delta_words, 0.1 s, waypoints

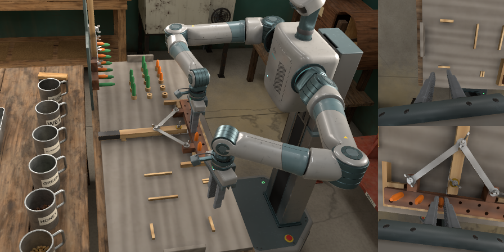R 113 1137 1348, 0 100 0, -21 0 98, 15. L 167 1023 861, 0 100 1, -39 -1 92, 34. Base. Camera 1204, 5 64 77, 100 -8 0

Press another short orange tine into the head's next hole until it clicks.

R up 3 near 1 tipaway 0 close 15 L right 0 tipaway 0 B500500500
